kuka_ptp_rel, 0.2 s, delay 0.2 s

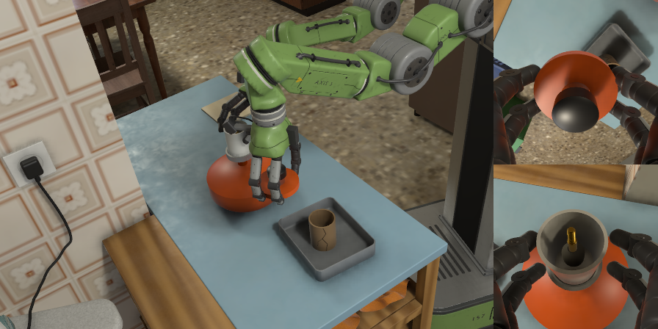R joints -21 -3 44 62 27 -64 94, 647 61 170, 64 40 -66, 54 -84 1, 66, tips 19 -42 147, 18 41 147, -18 41 147, -18 -41 147. L joints 16 41 15 61 108 161 146, 622 349 244, 0 0 -100, -60 -80 0, 65, tips 19 41 146, 18 -41 147, -18 -40 146, -18 40 146. Torso joints 812. Base. Camera 762 1087 900, -9 -78 -62, -96 23 -14

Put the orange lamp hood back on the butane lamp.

R: PTP_REL {A1 4.07, A2 -0.78, A3 -0.95, A4 1.00, A5 10.25, A6 -2.15, A7 -11.17}
R: GRIP(75.0)
L: PTP_REL {A1 -4.89, A2 1.18, A3 -2.34, A4 0.93, A5 1.93, A6 -1.98, A7 1.81}
L: GRIP(50.7)
